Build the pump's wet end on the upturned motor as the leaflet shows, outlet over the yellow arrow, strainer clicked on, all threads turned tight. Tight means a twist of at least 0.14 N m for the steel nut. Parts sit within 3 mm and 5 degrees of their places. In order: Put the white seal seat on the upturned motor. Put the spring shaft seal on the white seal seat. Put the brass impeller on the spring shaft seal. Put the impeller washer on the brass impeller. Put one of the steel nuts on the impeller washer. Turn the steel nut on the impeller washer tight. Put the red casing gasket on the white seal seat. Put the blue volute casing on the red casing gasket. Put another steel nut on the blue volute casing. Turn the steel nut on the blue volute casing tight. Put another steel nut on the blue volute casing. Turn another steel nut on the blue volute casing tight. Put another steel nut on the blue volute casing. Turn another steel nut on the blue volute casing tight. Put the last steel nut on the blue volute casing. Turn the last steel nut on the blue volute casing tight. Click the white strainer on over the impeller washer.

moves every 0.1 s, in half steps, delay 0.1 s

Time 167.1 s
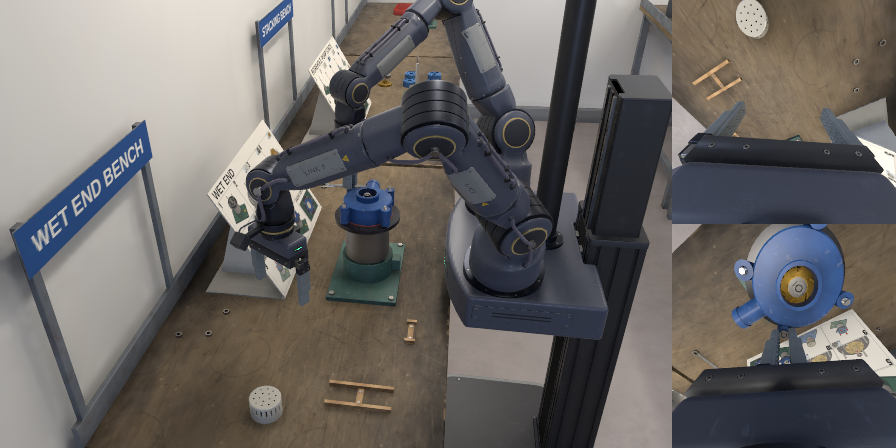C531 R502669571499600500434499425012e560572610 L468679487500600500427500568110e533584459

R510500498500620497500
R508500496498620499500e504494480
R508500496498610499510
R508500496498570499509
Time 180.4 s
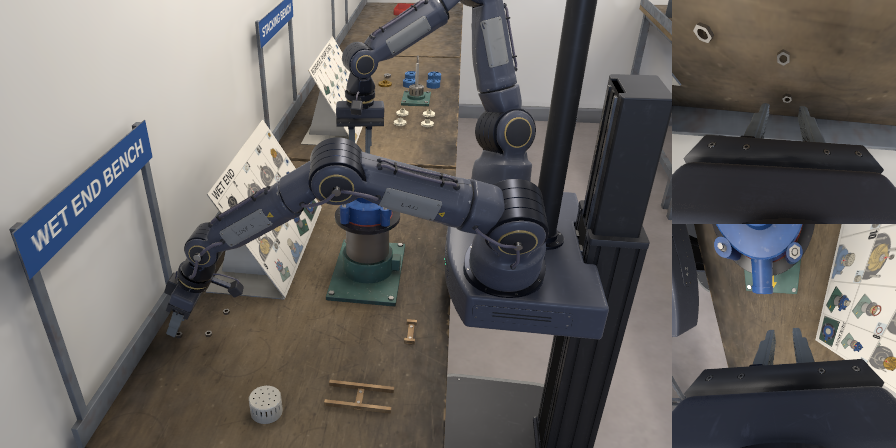C531 R509662596499600500400499503025e577567615 L407715505458591506485500401042e497619491

hold
L501498498
R501500498 L503498497
hold
R501498498
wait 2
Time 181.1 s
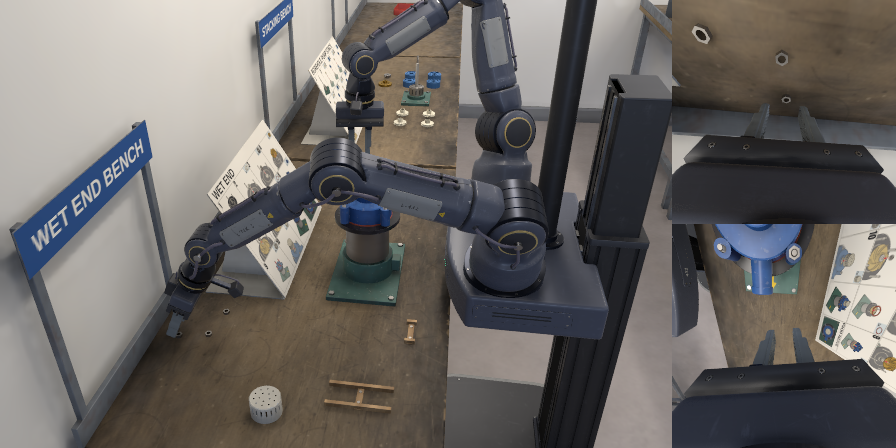C531 R509662596499600500400499503025e577567615 L408715505458591506485500401042e497619490

L500500500500494500488
L498504499502482501500
L498508499502474501500
L498510496500470500500
L498508496500472500500
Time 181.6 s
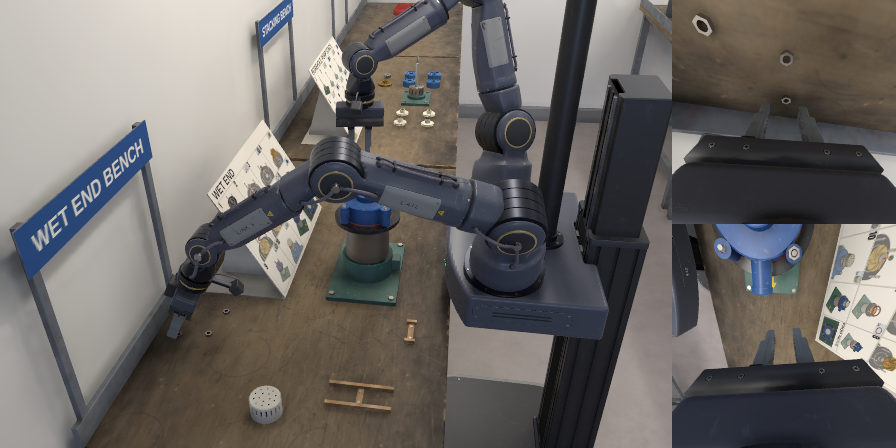C531 R509661596499600500400499503025e577567615 L407717504458591502496501400033e497620494

L500508497500480500500
L501510498500488500500
L500510497
L501508498500496500500
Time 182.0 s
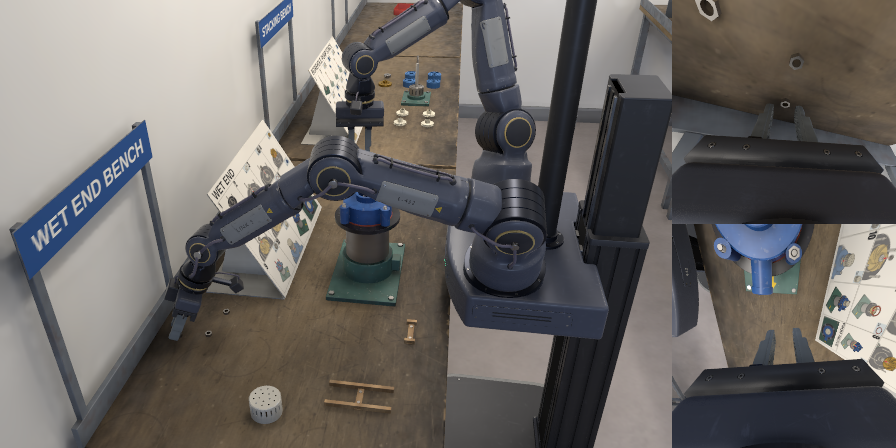C531 R509662596499600500400499503025e577567615 L406719504458591496511501401030e496622499

hold
L503500500
hold
hold
L503498500499500502479
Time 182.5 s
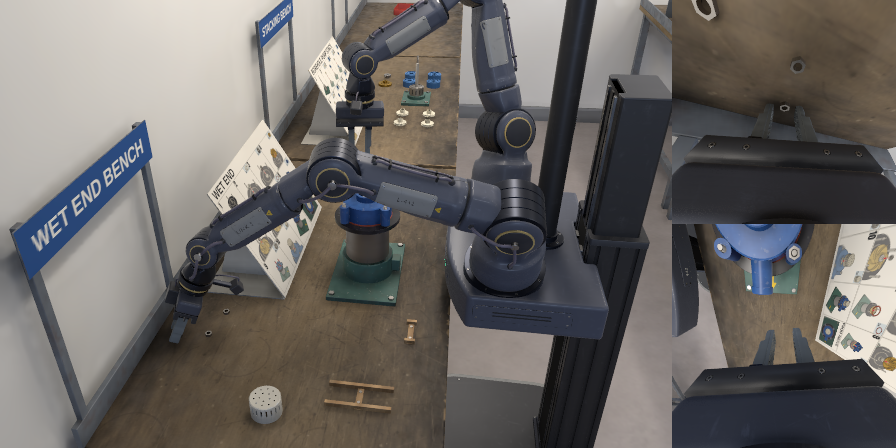C531 R509662596499600500400499503025e577567615 L406720504458591495513501401030e496623500

hold
L502498501500500500500
L500498500
hold
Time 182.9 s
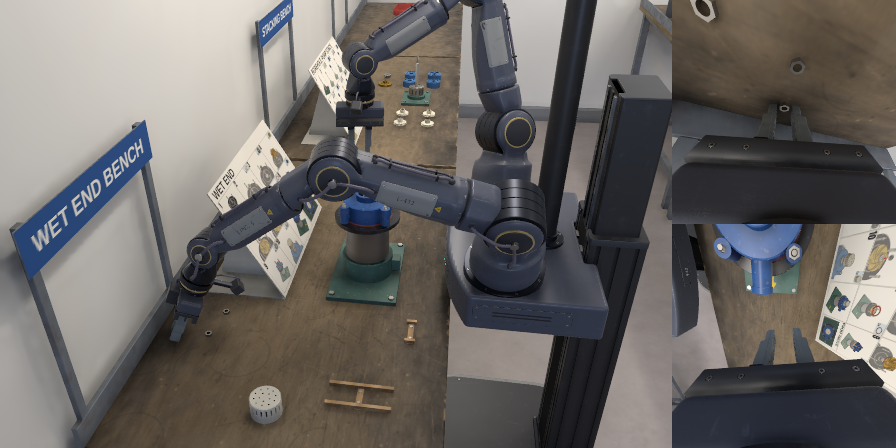C531 R509662596499600500400499503025e577567615 L406720504458591495513500401013e496623500

hold
L506492499
L508472499
L520458498
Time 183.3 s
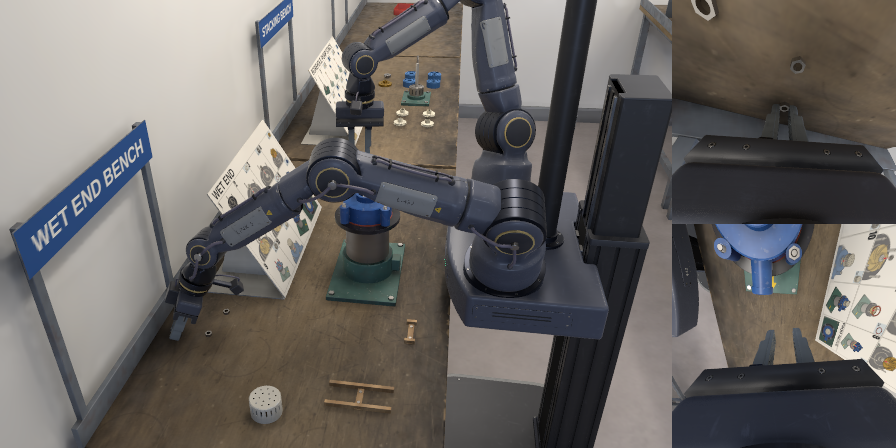C531 R509662596499600500400499503025e577567615 L407720504458591495513500401012e496622500

L545464498
L572480497
L599498496
L610510495
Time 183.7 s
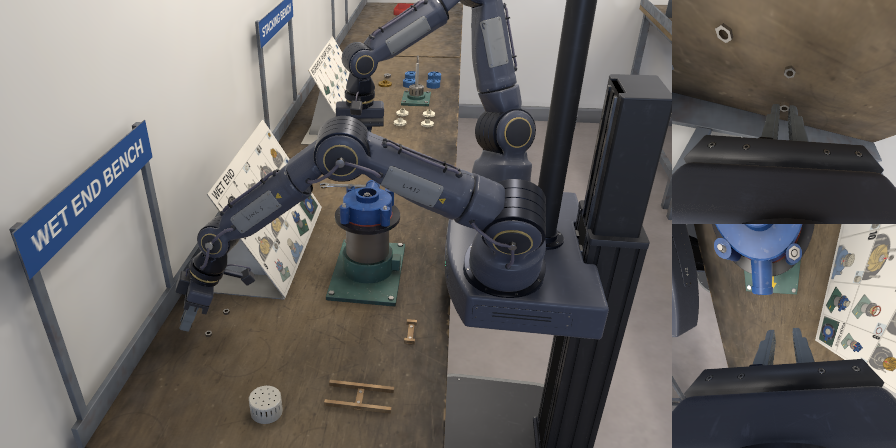C531 R509662596499600500400499503025e577567615 L415714503458590495513500401012e500611500

L600514495
L576514495
L547516497
L526516500
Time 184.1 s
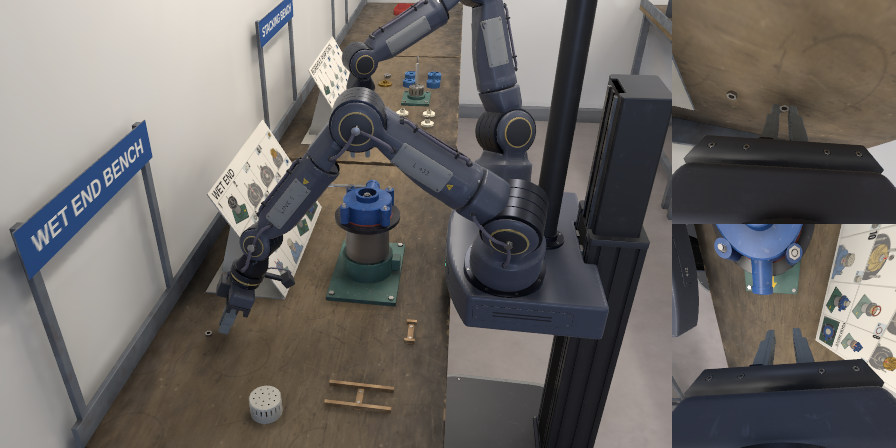C531 R509661596499600500400499503025e577567615 L435716502458590495513500401012e507600503

L511516499
L503514500500500500518
hold
L503502500
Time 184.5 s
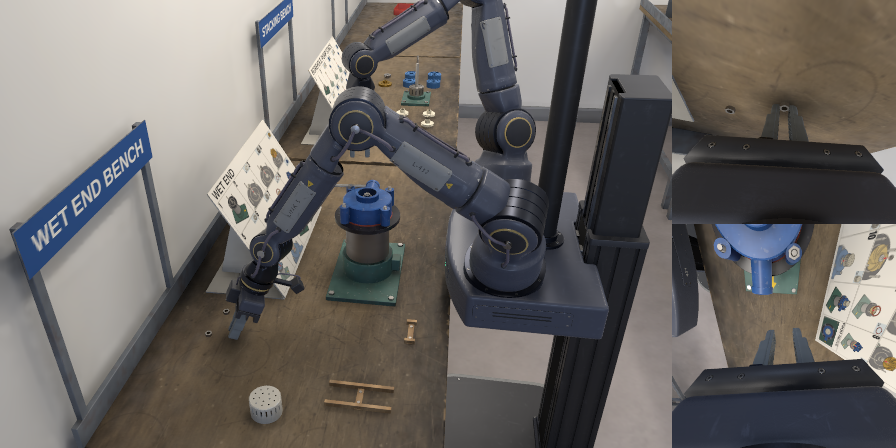C531 R509662596499600500400499503025e576567615 L438720502458591495513500401012e506601505

hold
hold
hold
hold
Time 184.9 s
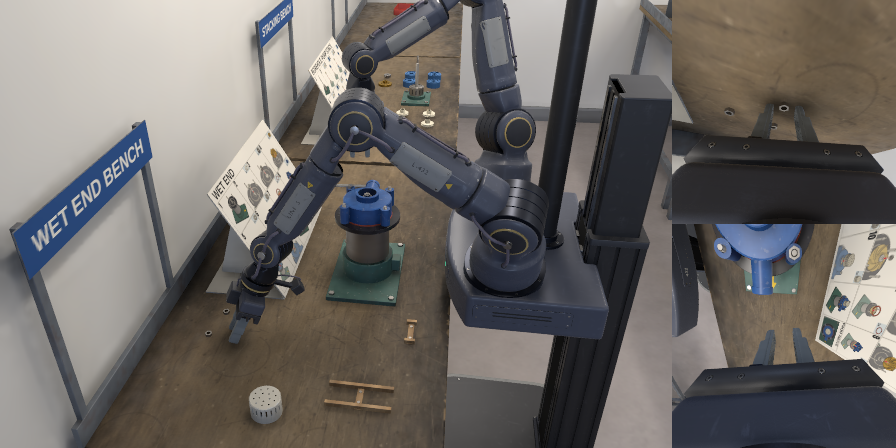C531 R509662596499600500400499503025e577567615 L438720502458591495513500401030e506601505

hold
R506482518 L502484501501498496512
R508464538 L503470500500494490500
R513444560 L506470499503484477500
R516430572 L508480499508474462500
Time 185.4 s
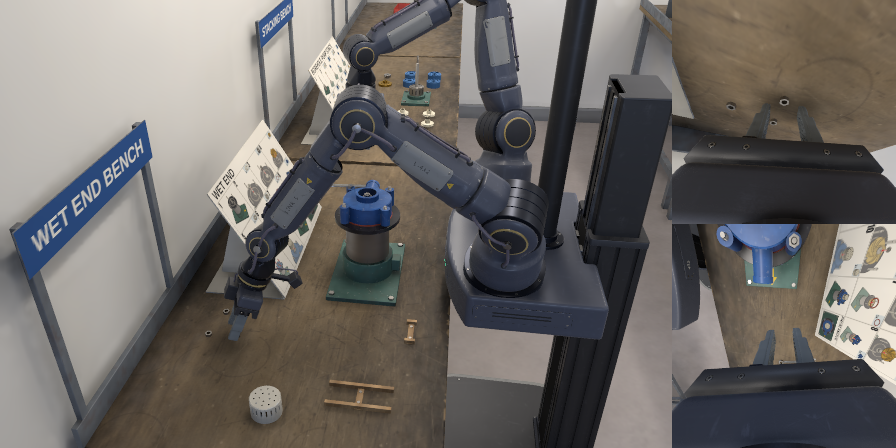C531 R510657601499600500400499503025e579567617 L438716502463593494516500401042e507600503

R516422581 L508492499512472458500
R518420582500500497500 L507500501513474459500
R518420582 L507506501511478468500
R516422581 L506506502509484476500
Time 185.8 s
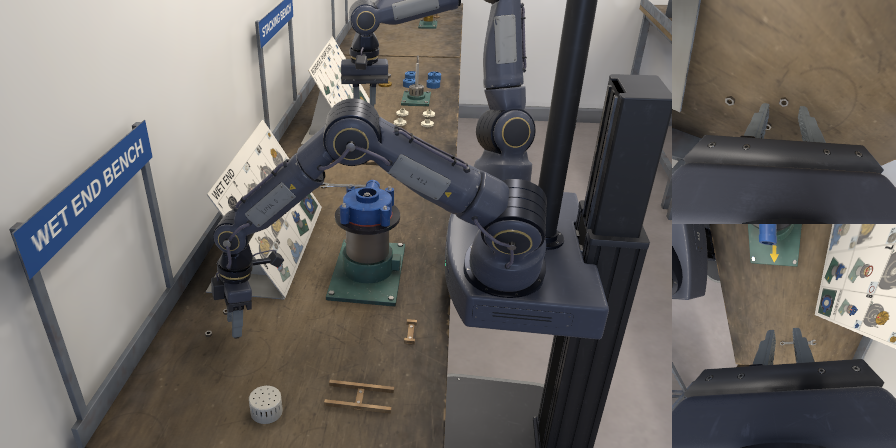C531 R513641618500600499400500503025e589567620 L439715502492600497535500406042e504604498

R517430574 L504502501506492487500
R514442561 L503500500
R510454547
R509470530
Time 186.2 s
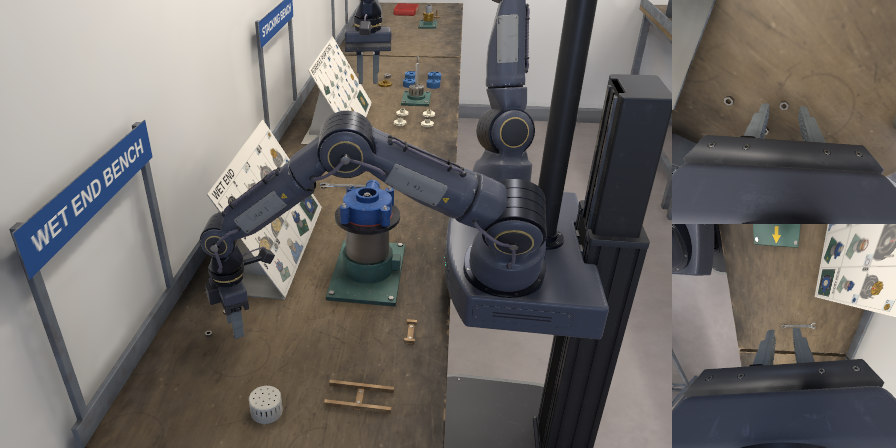C531 R515627632500600499400500503025e593567621 L440716503500600500540500408042e501609496

R506484515
hold
hold
hold
hold
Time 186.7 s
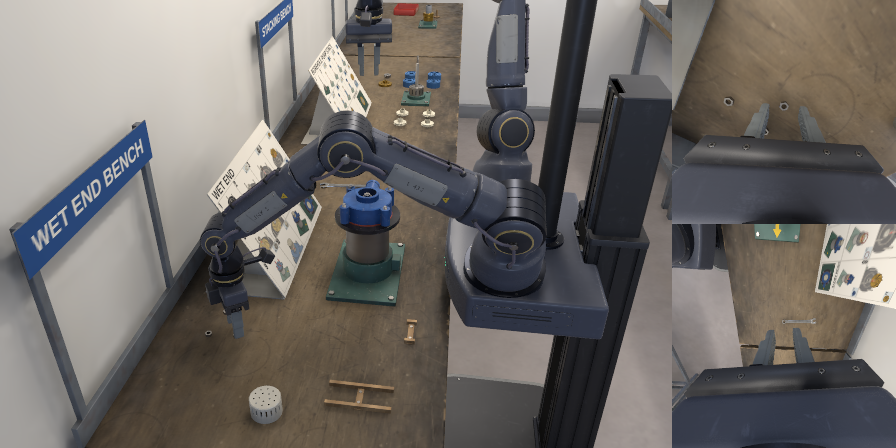C531 R516624635500600500400500503025e593567622 L440716503500600500540500408042e501609496

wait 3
L501500498500506500488
L501504498500518500500
L501508498500526500500
L500510500500528500500
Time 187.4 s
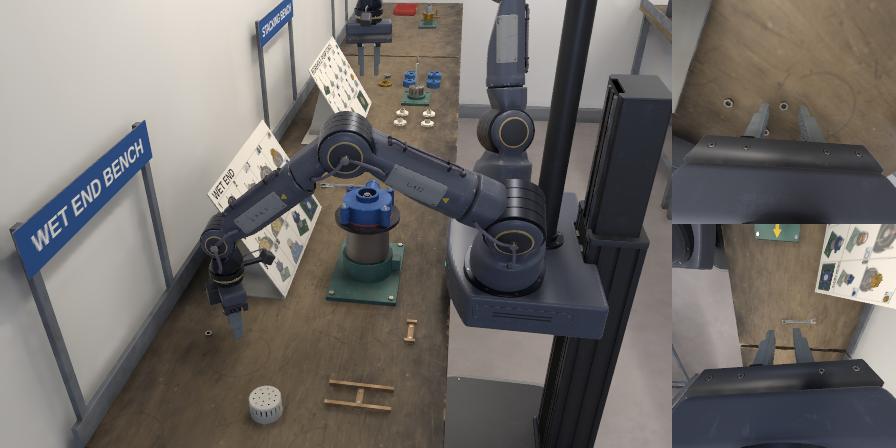C531 R516624635500600500400500503025e593567622 L440717502500600500535500406042e501609495

L500510500499528502500
L503512500499522502500
L503512500500512500500
L503510500
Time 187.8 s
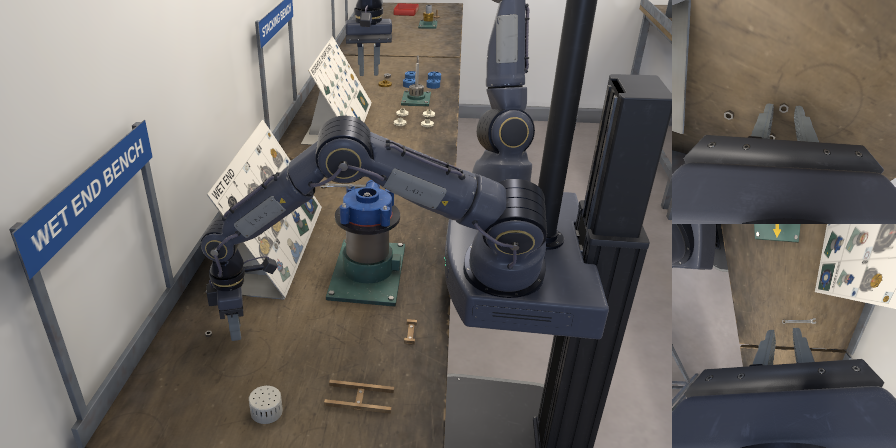C531 R516624635500600500400500503025e593567622 L440719502500600500516500401030e500611494

L500508500500504500500
hold
L501500498
hold
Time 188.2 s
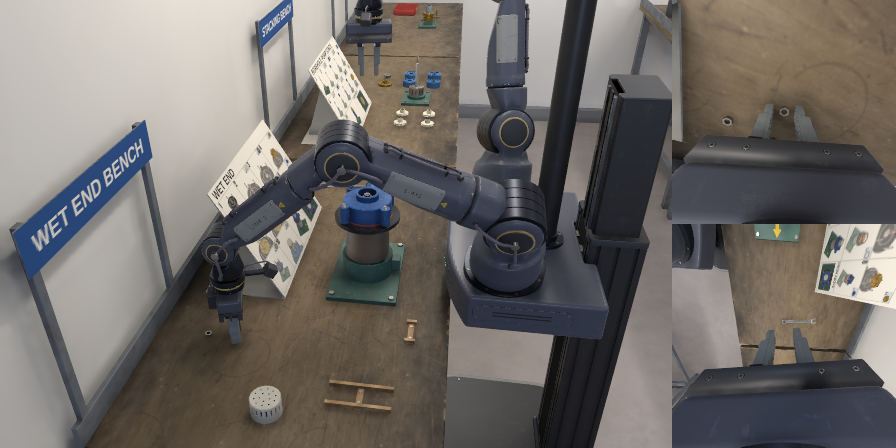C531 R516624635500600500400500503025e593567622 L440721503500600500513500401030e499612494

hold
L503498500502500501479
hold
hold
hold
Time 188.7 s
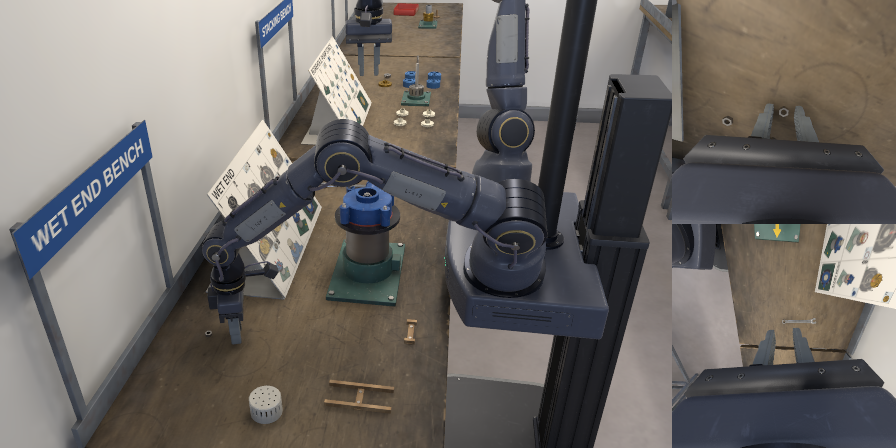C531 R516624635500600500400500503025e593567622 L440721502500600500513500401030e500612494

hold
hold
L503488500500498500500
L506464502500496500500
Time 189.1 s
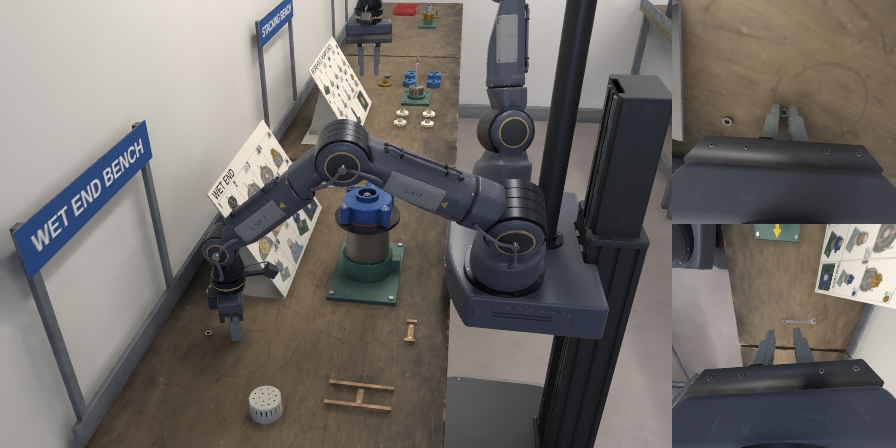C531 R516624635500600500400500503025e593567622 L440721502500600500513500401012e500612494

L518438510500488500500
L539418519498474499500
L560410528498462499500
L576408537500454500500
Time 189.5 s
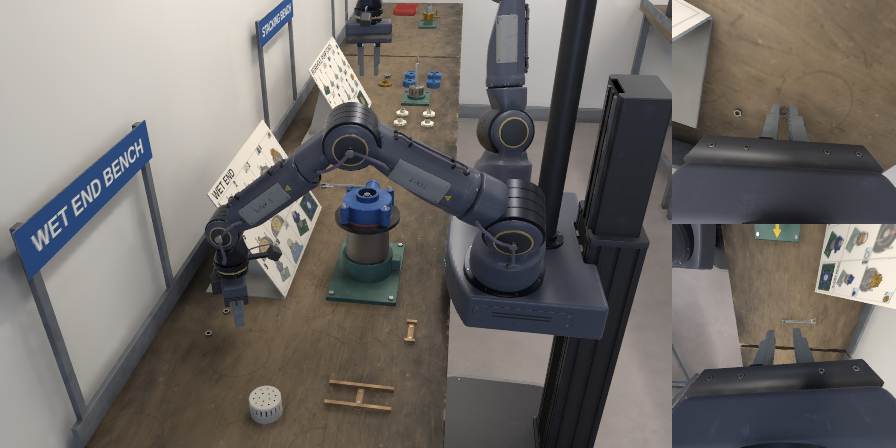C531 R516624635500600500400500503025e593567622 L443710505500600500523500403012e505602495

L587410543500452500500
R501498498 L591416547501452498500
L596422548501450498500
L600426549500450497500
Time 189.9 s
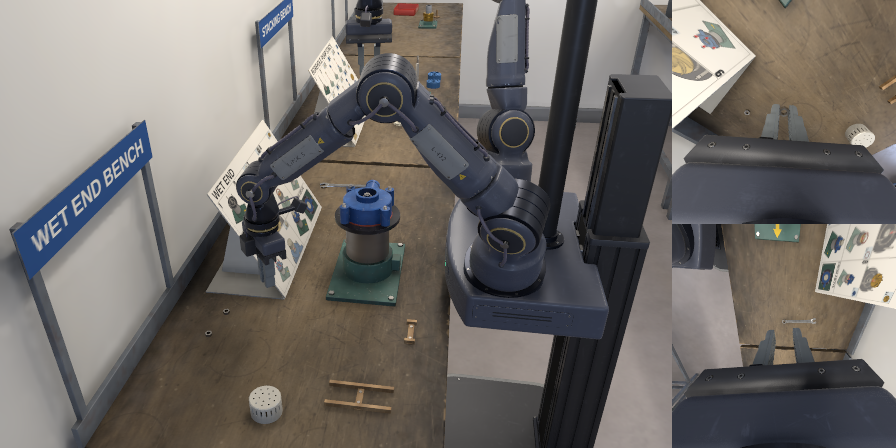C531 R516624635500600500400500503025e593567622 L460691513499600500554500416012e521584499

L600432549498452499500e586444503
L601436550498452499500e588452497
L603440551500452500500
L605446552501452498500
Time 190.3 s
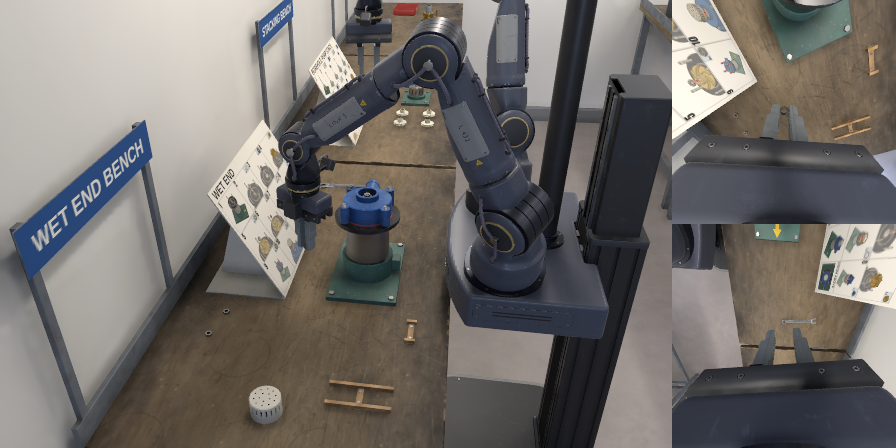C531 R516624635500600500400500503025e593567622 L481677524499600500580500440012e540571500

L609450553501452498500
L609458553498452499500
L606466551498454499500
L592478545500460500500
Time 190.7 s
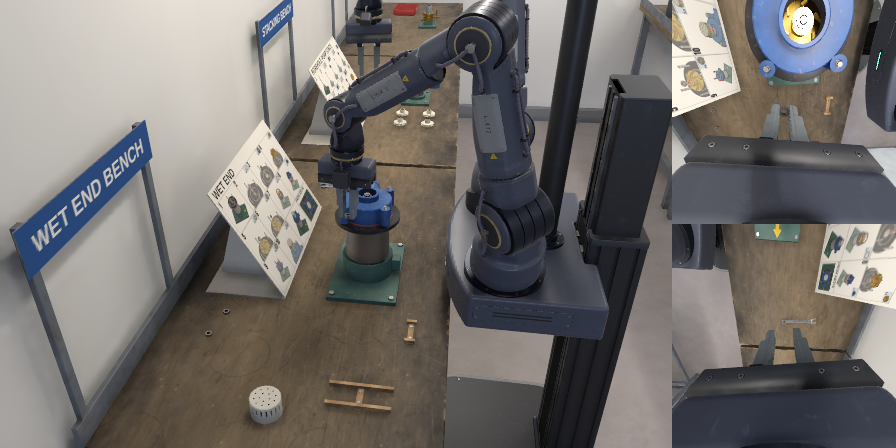C531 R516624635500600500400500503025e593567622 L503666535500600500596500471012e557565497

L576488537501468498500
L556494526501476498500
L536498516500486500500
L518500507500494500500
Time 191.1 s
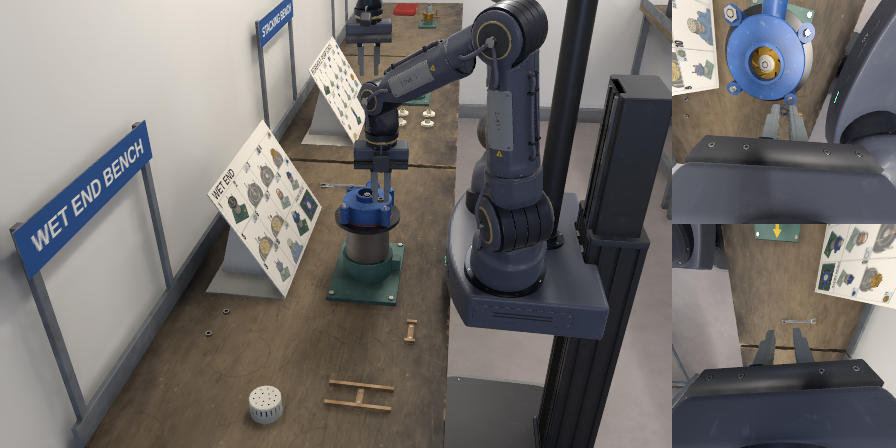C531 R516624635500600499400500503025e593567622 L519663543500600500600500495012e565563495

hold
hold
hold
hold
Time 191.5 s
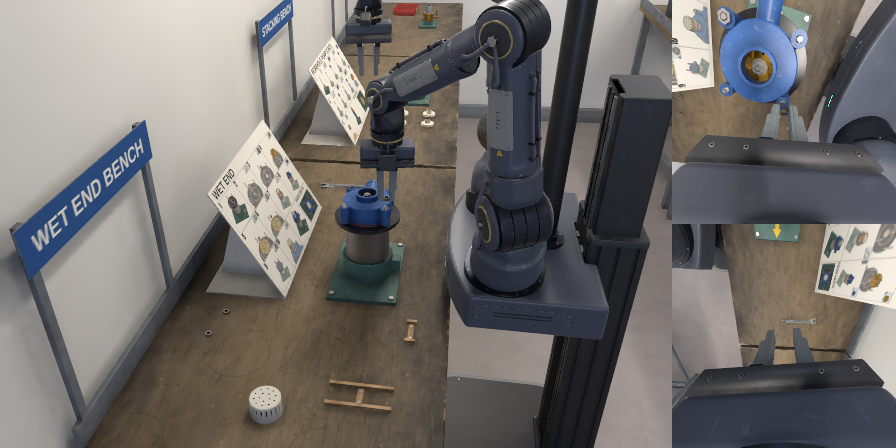C531 R516624635500600500400500503025e593567622 L521663545500600500600500498012e566563495

L501500498500484500500
L501502498500468500500
L500506500500454500500
L500508500500448500500
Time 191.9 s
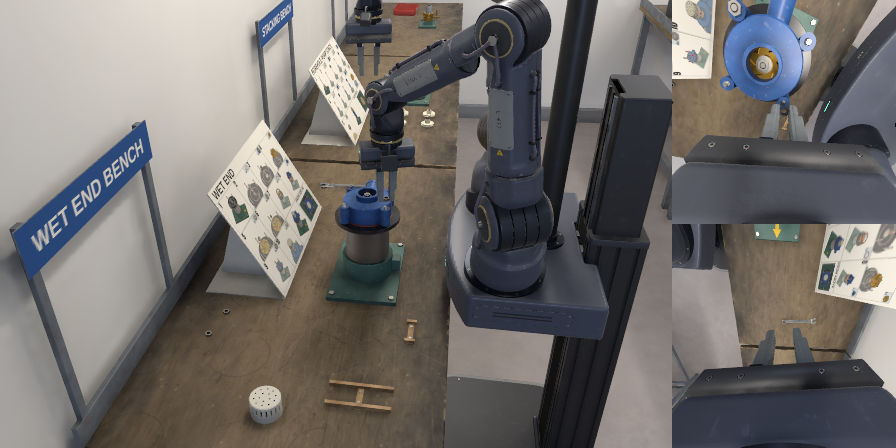C531 R516624635500600500400500503025e593567622 L521664545500600500599500513012e566563496

L501508498502450501500
L501506498502460501500
L501508498500476500500
L501510498500488500500
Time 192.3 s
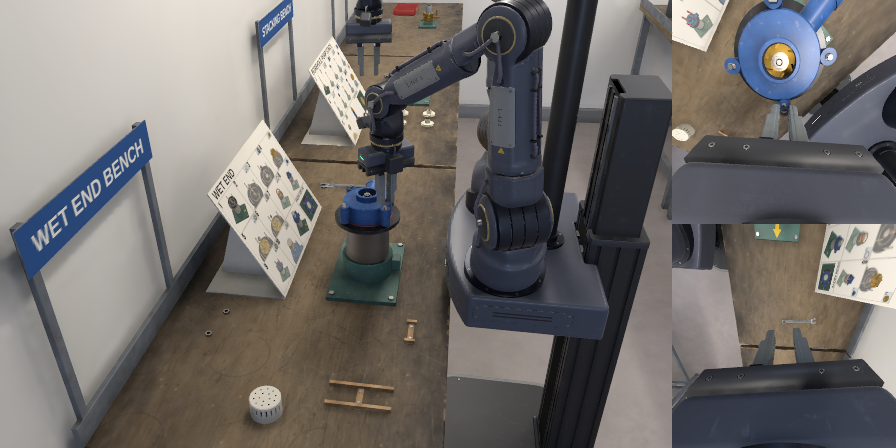C531 R516624635500600500400500503025e593567622 L521666545500600500590500544012e568563499

L503512497
L503510497
L501506498500500500500
hold
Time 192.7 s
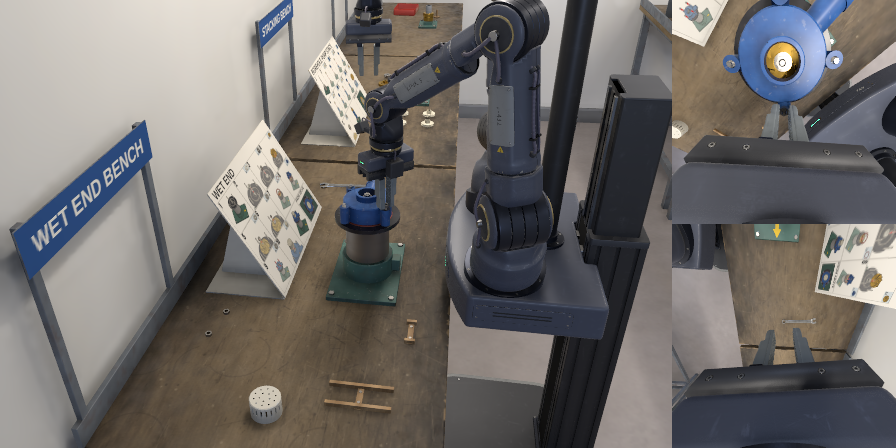C531 R516624635500600500400500503025e593567622 L521668545500600500588500547012e567563501

hold
hold
L501500498500548500500
L501500498500598500500
L501500498500622500500
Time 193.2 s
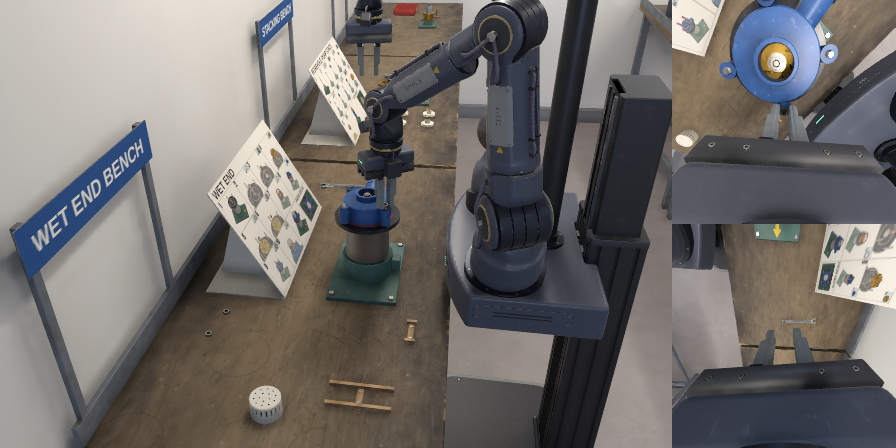C531 R516624635500600500400500503025e593567622 L521668545500600500596500526012e566563500

L501500498500622500500
L501500498500620500500
L503500497500620500500
L503500497500620500500
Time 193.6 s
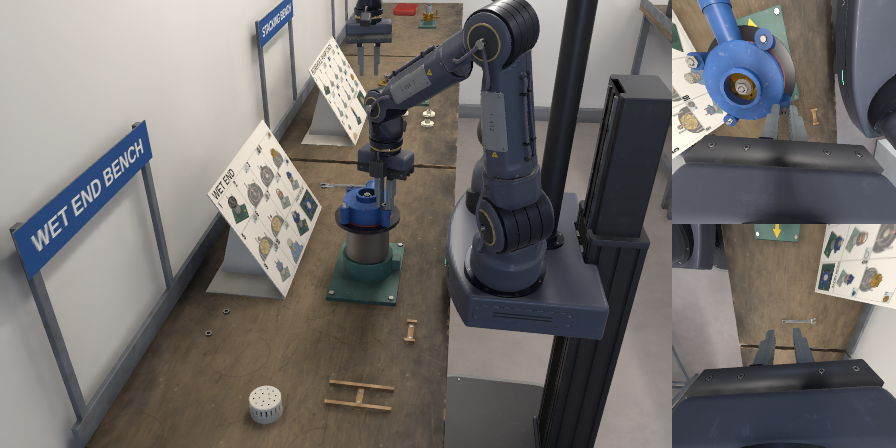C531 R516624635500600499400500503025e593567622 L521668545500600500582500442012e562564496

L503500497500624500500
L503500497500620500500
L503500497498622499500
L503500497498622499500
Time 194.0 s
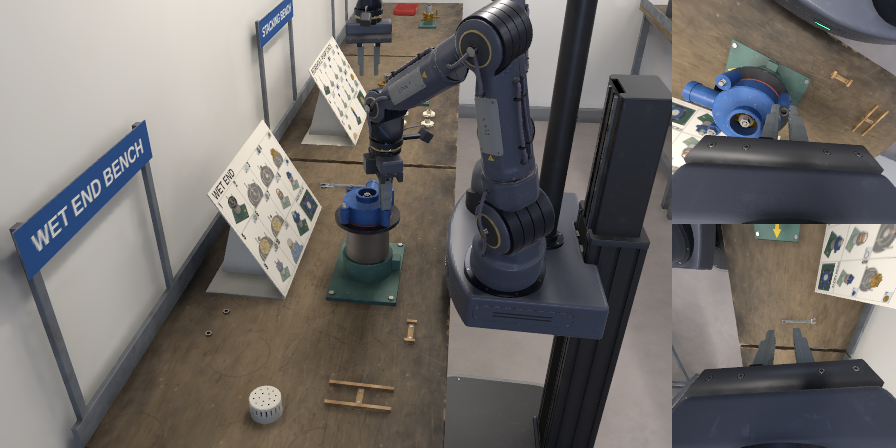C531 R516624635500600499400500503025e593567622 L521668545499600500506501400012e558565492

L503500497498622499500
L503500497500620500500
L503500497500622500500
L503500497500622500500
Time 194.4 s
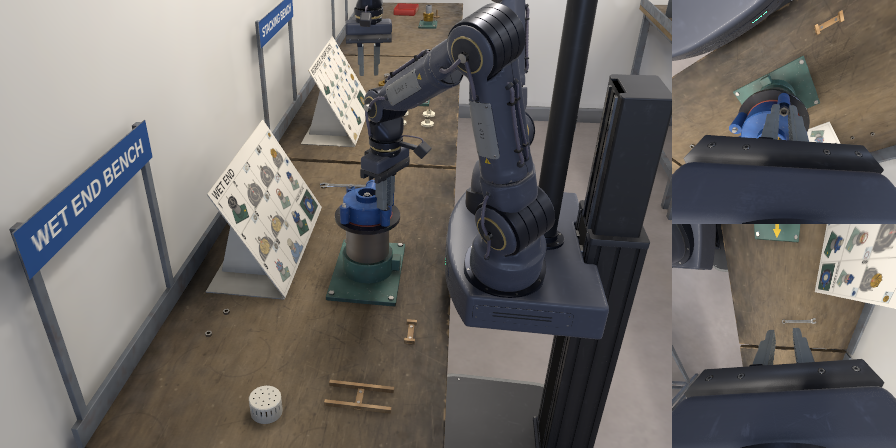C531 R516624635500600499400500503025e593567622 L521668545500600501426500432012e555566489

L503500497499620502500
L503500497499620502500
L503500497498622499500e491502495
L503498497498620499500
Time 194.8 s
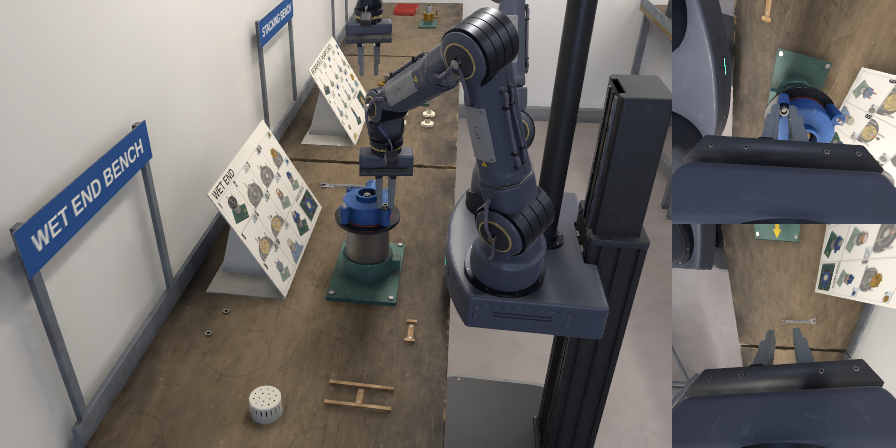C531 R516624635500600499400500503025e593567622 L521668545500600500401500513012e552567487

L503498497500620500500
L503498497500620500500
L503498497500622500500
L503498497500622500500
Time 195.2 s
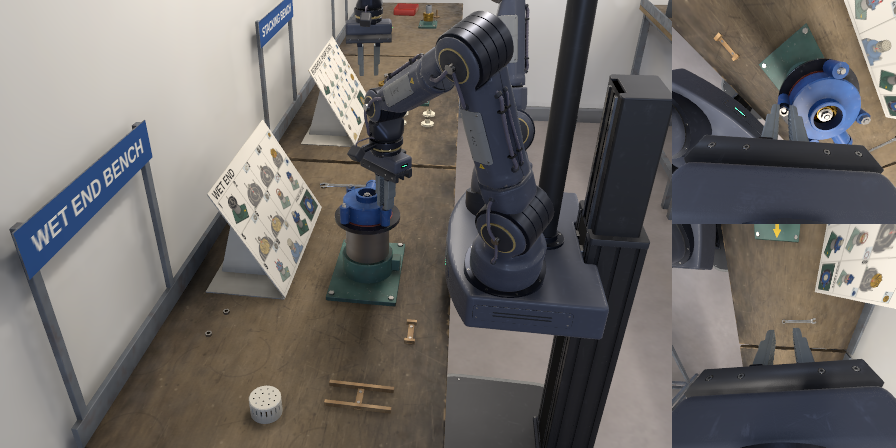C531 R516624635500600499400500503025e593567622 L521668545500600500447500585012e550567485

L503498497500624500500
L503498497500624500500
L501498498500614500500
L501498498500574500500
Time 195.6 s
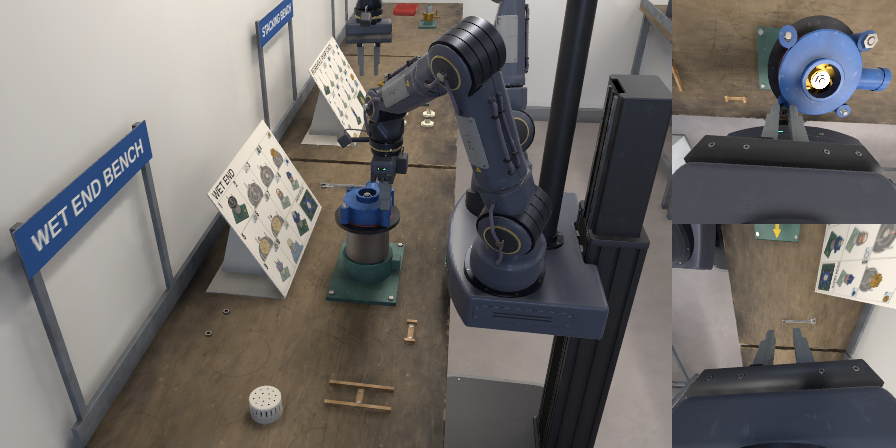C531 R516624635500600499400500503025e593567622 L521668545500600500532500595012e547569483

L501498498500528500500
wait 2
L501498498500500500510
L501498498500500500509
hold
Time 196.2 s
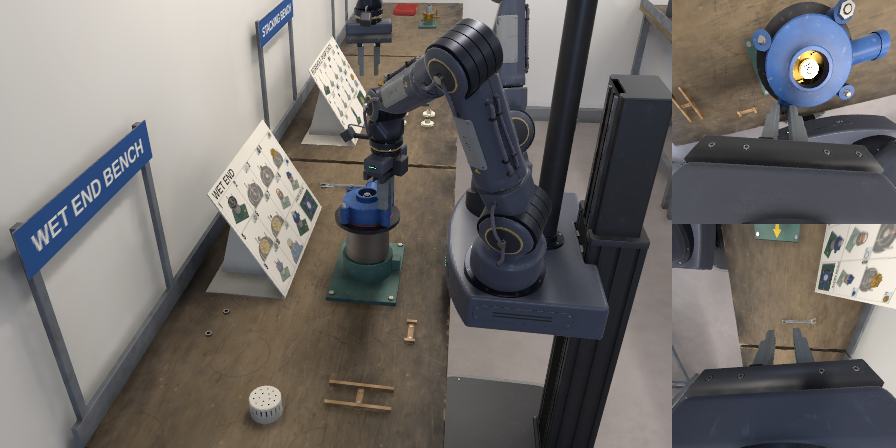C531 R516624635500600500400500503025e593567622 L521668545500600500552500585012e546569482

hold
L501498498502492501500
L501500498502452501500
L504500498500408500500
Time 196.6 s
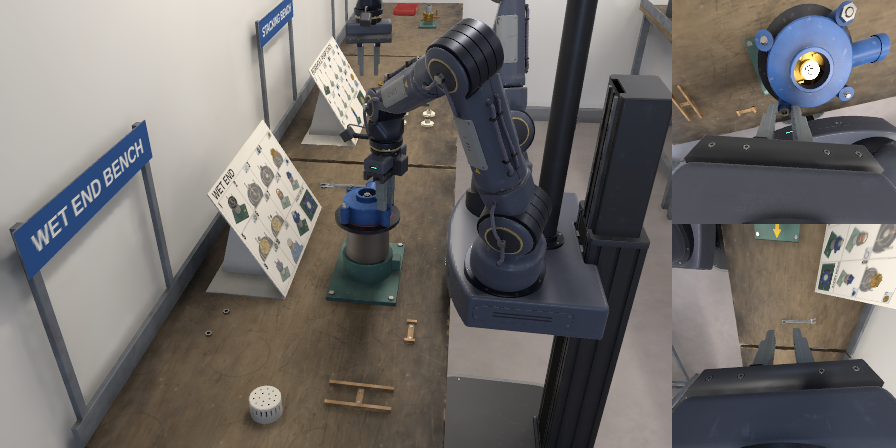C531 R516624635500600500400500503025e593567622 L521668545500600500547500588021e546569482

L503498500500384500500
L501498498500380500500
L501498498500380500500
L501498498500380500500
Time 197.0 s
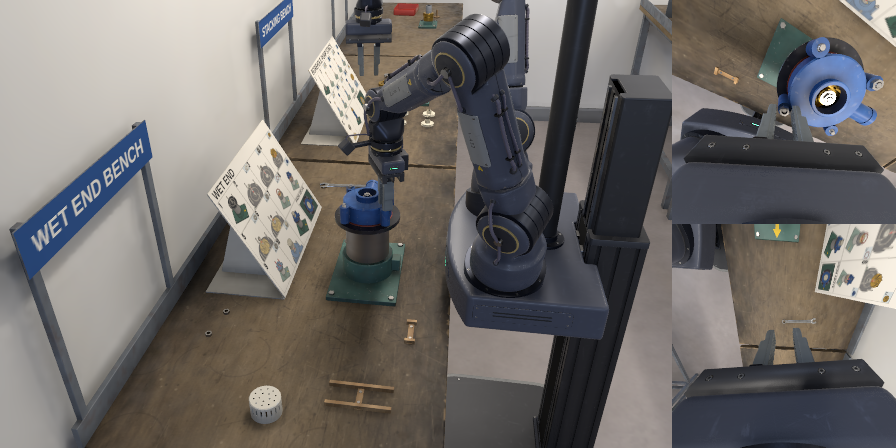C531 R516624635500600500400500503025e593567622 L521668545500600500467500595021e548568484

L500498500500380500500
L501500498500382500500
L501500498499378502500e517492517
L503500500499380502500
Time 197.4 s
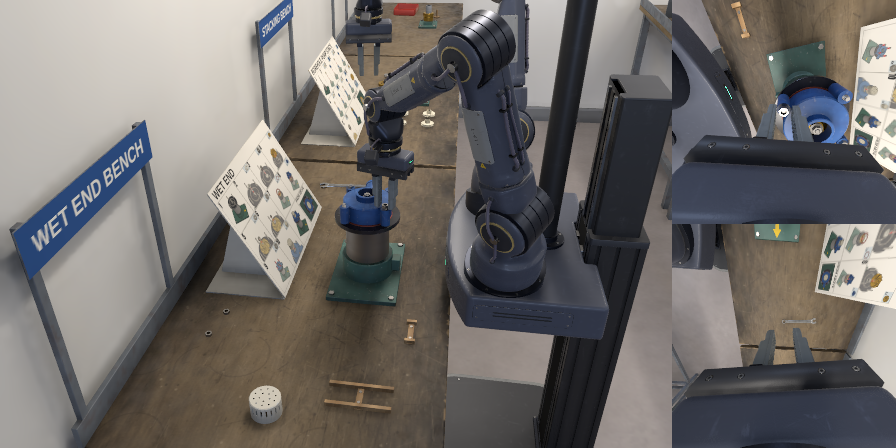C531 R516624635500600500400500503025e593567622 L521668545500600500406500535021e551567486

L503498500500382500500
L501498498500382500500
L501498498500380500500
L501500498500378500500
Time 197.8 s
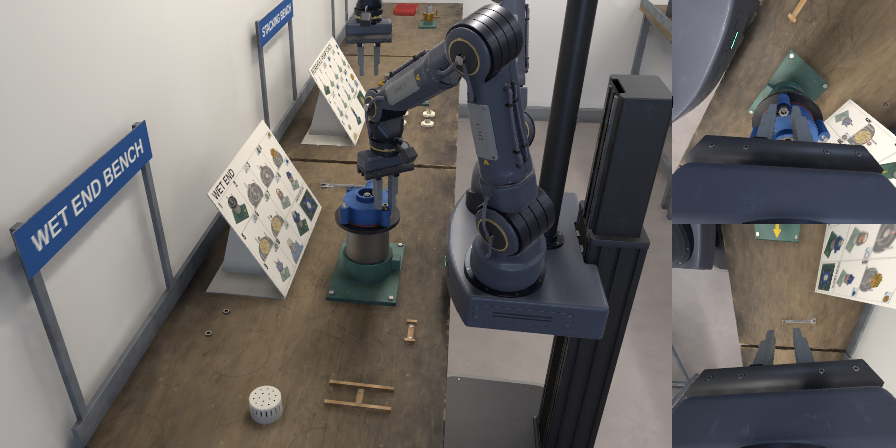C531 R516624635500600500400500503025e593567622 L521668545500600500413500451021e554566489

L501500498502382501500
L501500498500380500500
L503498497500380500500
L501498498500378500500
